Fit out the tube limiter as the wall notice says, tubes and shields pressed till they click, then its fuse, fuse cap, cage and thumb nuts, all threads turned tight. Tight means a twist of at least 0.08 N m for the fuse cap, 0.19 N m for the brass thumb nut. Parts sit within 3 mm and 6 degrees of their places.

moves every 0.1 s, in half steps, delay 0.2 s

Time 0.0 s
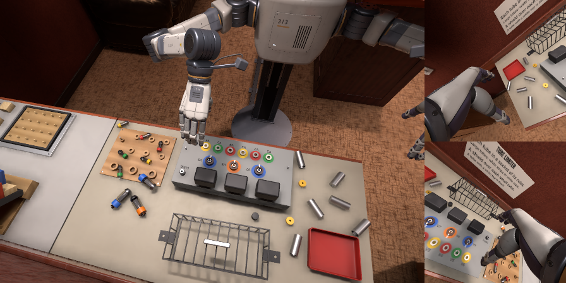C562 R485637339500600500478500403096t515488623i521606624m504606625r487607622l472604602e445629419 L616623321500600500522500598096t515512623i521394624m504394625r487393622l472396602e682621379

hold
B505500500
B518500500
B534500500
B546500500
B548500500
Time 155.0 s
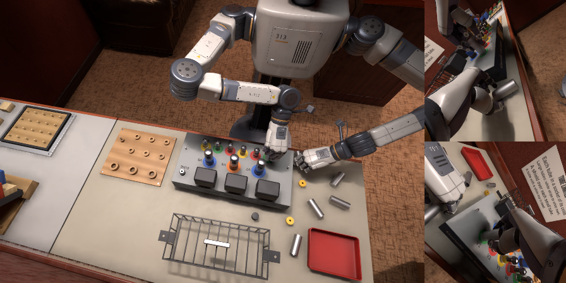C562 R543687339477597497504497400012t515528624i515566625m507545562r490543556l478542551e472621369 L579710337483599499598517507018t515477625i515430626m506456574r490460566l479461560e684643365

Rt500489500i500509500m500500502r500499502l500499501 Lt500496500i500507500
Ri500509500m500497505r501497503l500500503 Lt500498499i500505498
Ri500505500m500500508r500498506l500499503 Lt500494498i501508497m500500499r500500499l500499499
Rm500500508r500499504l501498505 Lt501489497i502512496m500500497r500500497l501500497
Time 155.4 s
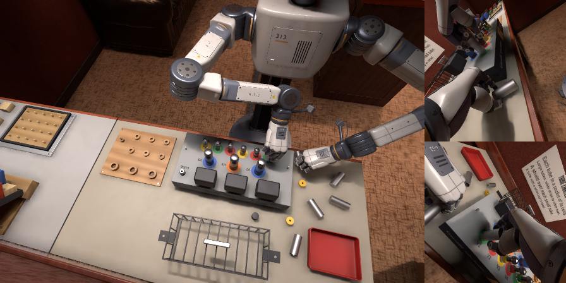C562 R543687339477597497504498400023t514521624i515573625m507545563r490542557l478541552e472621369 L579710337483599499598517507013t515474625i515435627m506456574r490460566l479461560e684643365

Rt501500500m499501512l501498504 Lt501486497l501499497
Rm499501511r500500502l500500503 Lm500500497r500500497
R499492497r500500502l500500502 L501484496502500501500t501487497m500500497r500500497l501500498
R499468496m500503507r500500502 L502456490504498501500t501488497m500500497l500500498
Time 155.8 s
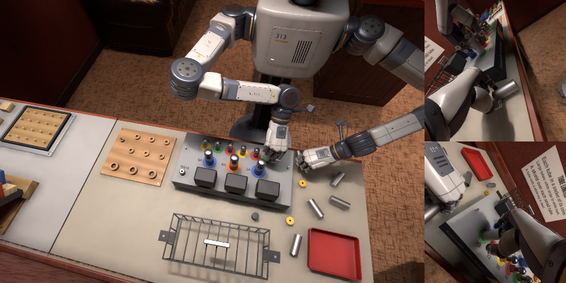C562 R543687339477597496504497400028t515517624i515576625m506542573r490540562l478539557e472621369 L579710337483599498598517507012t515473624i515437625m506456571r490460563l479460557e684643365

R498434495498490499500r500500502l501500501 L500416483511494504500m500500497r500500497l500500498
R499400497490474498500m500500499r500500502l501500501e464440529 L496384482524488509500
R496388501482456498500r500500502e445438546 L490364481538482512500m500500497r500499497l500499498
R496390501477446498500e434446557 L486358480548478515500
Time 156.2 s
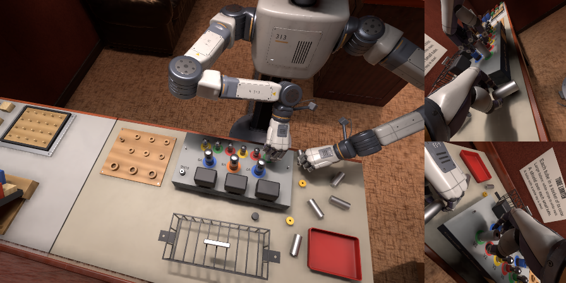C562 R543679338477597495507496400029t515517624i515576625m506545580r490540564l479539559e469615371 L579699335481598503598518510012t515473624i515437626m506456568r490460559l479460554e685639366

R492402497477442498500m500499498e427464565 L482360479556476516500m500500497l500499498
R493412495477442498500m500499498e426478569 L481368476560472518500
R494414493478442496500m500499498e427490571 L472372471561470518500m500499498r500499499l500499499
R493418491478444496500m500500498e432498571 L460380464561470520500
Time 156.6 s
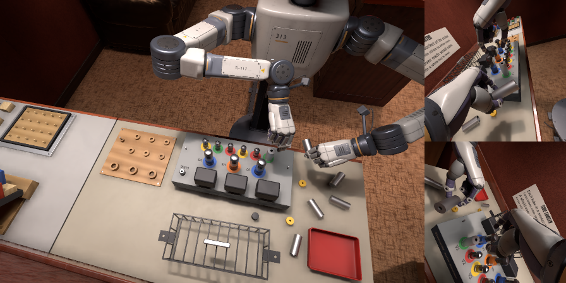C562 R543659337483595474541483410028t515517624i515576625m506544577r490540566l479539559e456606383 L576673332470591529593521531012t515473624i515436626m506456564r490459557l478459552e684634364

R489418483477442498500m500500498e438498571 L439402452561472520500
R484420473475442497500e447500568 L415438437559472519500r499498499l500500499
R479436454478444496500m500500499 L398482429553476517500
R472462430480448497500 L395516425548478515500e416528439
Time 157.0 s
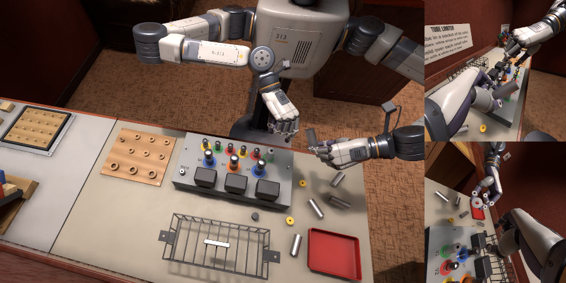C562 R542643335498590457570470435028t515517624i515576625m506543575r490540566l479539559e444605396 L567650326451568554582515555012t515473624i515436626m506455563r490458556l478458551e676632355

R473492422484460498500 L410536437536482511500e422528450
R485514435488474498500 L436544453525486507500
R497520463492486497500 L463538474513492505500
L484522490
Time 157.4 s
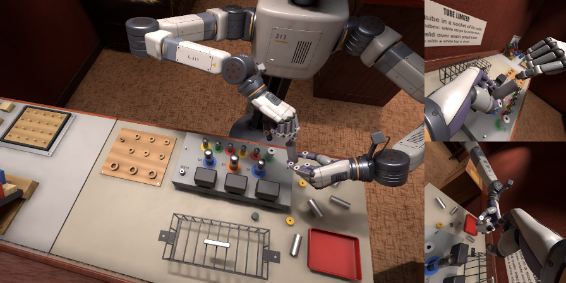C562 R538636322514584448585463463028t515517624i515576625m506543574r490540566l479539559e441609399 L548652313438546564573503568012t515473624i515436626m506455563r490457556l478458551e662637345

R501504498
hold
hold
hold
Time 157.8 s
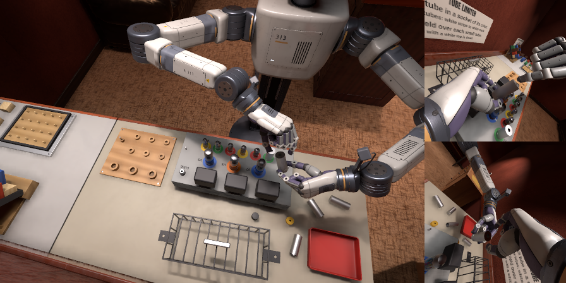C562 R538638319517583446586461468028t515517624i515576625m506543574r490540566l479539559e441611398 L544655311436542564571502570012t515473624i515436626m506455563r490457556l478458551e660639345

R509526493498500499500t500505500i500495500
R516550487
R518560485498500499500t500505500i500496500
R514546484t500504500i500496500
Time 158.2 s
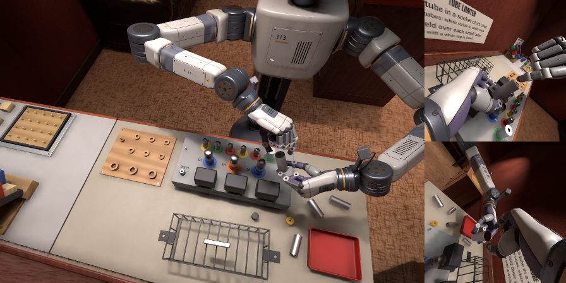C562 R539641318517582446586461468024t515520624i515574625m506543574r490540566l479539559e442613397 L544655311436543564571502570012t515473624i515436626m506455563r490457556l478458551e660639345

R508526490t500504500i500496500
Rt500504500i500496500
Rt500504500i500496500
Rt500504500i500496500
